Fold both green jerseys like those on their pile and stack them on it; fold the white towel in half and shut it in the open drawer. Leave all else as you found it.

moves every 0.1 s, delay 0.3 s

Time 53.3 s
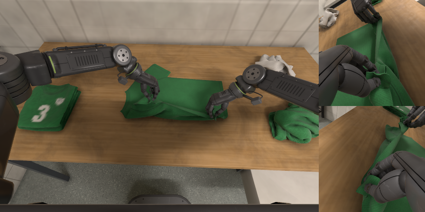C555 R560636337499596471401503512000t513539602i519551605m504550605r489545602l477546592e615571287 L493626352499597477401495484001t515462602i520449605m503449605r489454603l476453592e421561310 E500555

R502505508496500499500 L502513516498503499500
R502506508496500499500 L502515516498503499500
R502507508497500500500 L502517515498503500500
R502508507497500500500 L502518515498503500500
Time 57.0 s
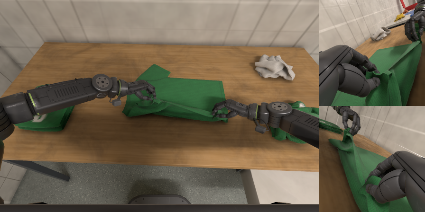C555 R562638337443582503441457569000t511540601i516551605m503551606r489545602l477546592e626579260 L494627351555583493430542441000t514461602i520448606m503449605r489455603l476453592e402578293 E500555

R500498493494511506500e501504486 L498493489494491492500
R500498493494511507500e501504486 L497493489493491492500t502477487
R500498493493510508500e500505486 L497494489492491493500
R500498493493510508500e500505487 L498494489491490493500
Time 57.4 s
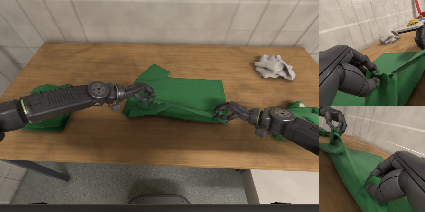C555 R562636335437578506454458578000t511540601i516551605m503551606r489545602l477546592e627580255 L494624347564577496442544431000t515461602i521449606m503449605r489455603l476453592e398578289 E500555

R501498493492510508500i500482493e500505487 L498494490491490493500r500501500
R500498493492510508500e499506487 L498494490490490492500
R501498494491510509500e499506487 L497495490489491492500l500501500
R500498493490510510500t506522487e499505487 L498495490488491493500
